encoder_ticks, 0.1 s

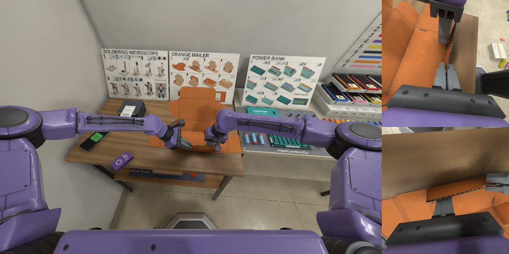R joints 92 42 72 106 -67 -71 84, 471 -86 848, 1 25 -97, 3 97 25, 0. L joints 106 37 52 108 -36 -31 129, 456 13 870, -2 -67 -74, -100 3 -1, 7. Torso joints 726. Base. Head 0 52. Camera 126 1 1435, 62 0 -78, 0 -100 0
3100,2521,2871,3258,1290,1236,3002,0,3251,2473,2644,3273,1634,1692,3517,7,726,0,0,2048,2048,2635

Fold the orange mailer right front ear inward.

3099,2520,2872,3263,1289,1239,3006,0,3251,2471,2644,3271,1636,1690,3519,0,725,0,0,2048,2049,2635
